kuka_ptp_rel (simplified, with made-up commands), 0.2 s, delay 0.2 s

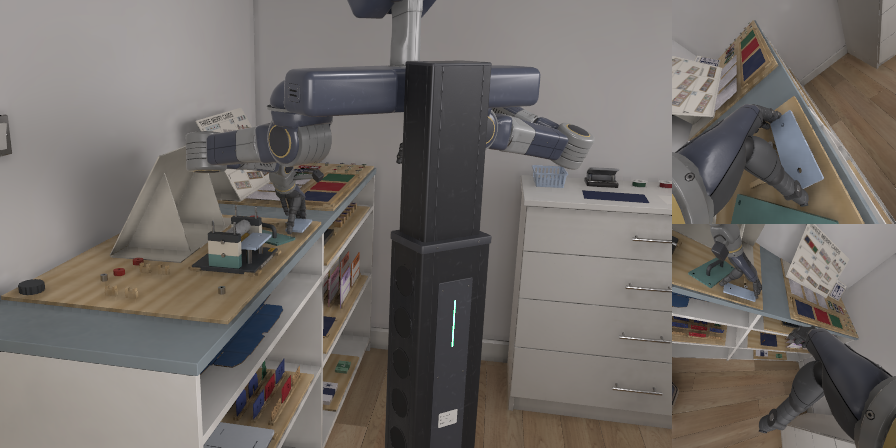R joints 91 80 -69 122 87 -77 9, 389 -299 211, -1 0 -100, 94 35 -1, 96, tips 15 -25 115, 21 119 116, 4 119 117, -13 120 113, -28 116 93. L joints 18 77 -100 69 68 -40 21, 595 -13 22, 1 -1 -100, -77 63 -1, 96, tips 14 23 119, 21 -113 121, 4 -110 124, -12 -108 121, -28 -103 103. Torso joints 590. Base. Camera -1162 776 569, 85 -45 -27, -46 -89 1

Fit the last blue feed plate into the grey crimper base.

L: SET_thumb({thumb_x 0.2, thumb_y -6.2, thumb_z 2.0})
L: SET_index({index_x -1.0, index_y 4.0, index_z 1.9})
L: SET_middle({middle_x 0.0, middle_y 3.7, middle_z 1.1})
